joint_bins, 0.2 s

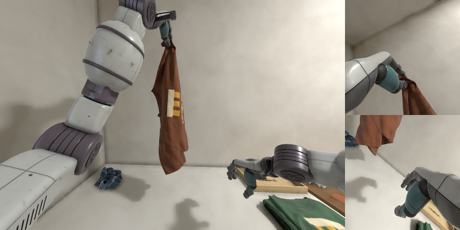R joints 145 67 -111 118 59 -45 51, 765 -265 218, 26 7 -96, 93 25 27, 68, tips 21 14 153, 30 103 155, 6 103 155. L joints 130 12 -26 83 17 -67 24, 864 60 883, 91 -17 -37, -36 7 -93, 0, tips 22 -47 153, 31 -68 156, 5 -62 153. Torso joints 357. Base. Head 3 5. Camera 251 5 572, 99 5 -9, 5 -100 0

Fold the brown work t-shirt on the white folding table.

128 128 128 128 128 128 128 147 128 128 128 128 128 128 128 128 128 128 128 128 128 128 128 128 0 128 128 128 128 128 128 128 128 128 128 128 128 128 128 128
